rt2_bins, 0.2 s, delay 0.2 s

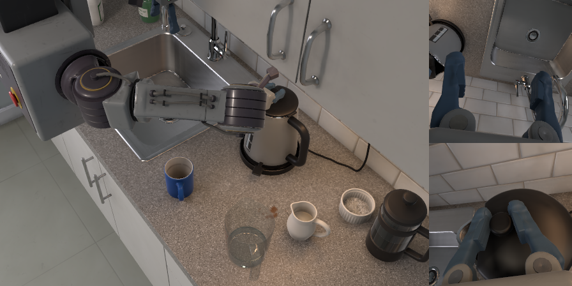R 516 -206 241, 90 15 -41, 16 -99 -2, 17. L 311 -8 438, 0 0 -100, 0 100 0, 72. Base. Camera -191 -882 1152, 39 52 -76, 80 -60 0

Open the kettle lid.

0 127 124 135 156 128 128 255 128 128 128 128 128 128 0 128 128 128
